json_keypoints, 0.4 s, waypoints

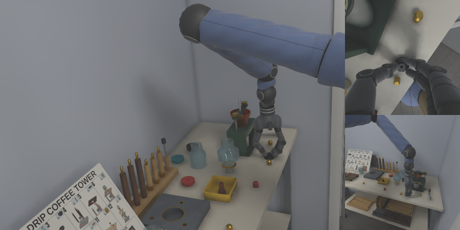R 293 -796 810, -1 0 -100, -100 -4 1, 19, tips 0 -22 176, 15 20 178, -15 20 178. Base. Camera 506 687 1620, 11 -92 -37, -99 -6 -13
{"arm": {"points": [293.8, -795.4, 930.3, 311.9, -795.0, 810.1, 273.3, -796.6, 810.5], "thumb": [0.0, -21.5, 176.5], "index": [15.2, 19.5, 178.1], "middle": [-15.2, 19.6, 178.2]}, "base": [0.0, 0.0, 0.000]}

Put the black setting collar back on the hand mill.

{"arm": {"points": [294.3, -795.7, 956.0, 304.7, -795.5, 835.8, 281.2, -796.5, 836.1], "thumb": [0.0, -14.3, 174.0], "index": [15.2, 13.7, 176.1], "middle": [-15.2, 13.8, 176.2]}}
